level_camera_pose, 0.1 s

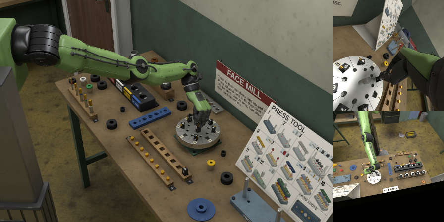R 124 1124 1333, -15 97 -20, 64 -6 -77, 4, tips 15 32 124, 16 58 125, 6 45 63, -11 44 56. Base. Camera 2063, 0 62 78, 100 1 0
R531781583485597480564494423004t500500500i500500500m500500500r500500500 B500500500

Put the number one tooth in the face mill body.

R522782587479596483550496414000t501514495i502486495
